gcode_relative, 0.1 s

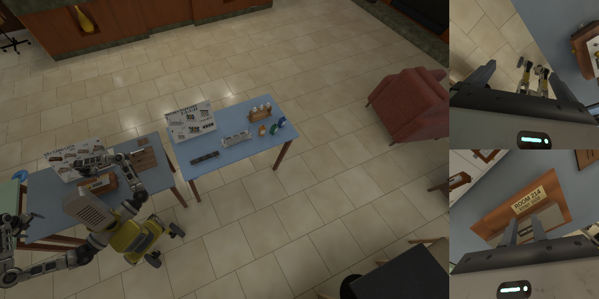R 521 -107 155, 0 0 -100, -76 -65 0, 28. L 400 300 335, 0 0 -100, 20 -98 0, 110. Base. Camera -641 -262 1642, 30 -38 -87, -79 -61 -1

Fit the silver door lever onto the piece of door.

T1 G91 G1 X1.2 Y-24.8 Z-5.0 A0.2 B-0.3 C-5.3 S28.3
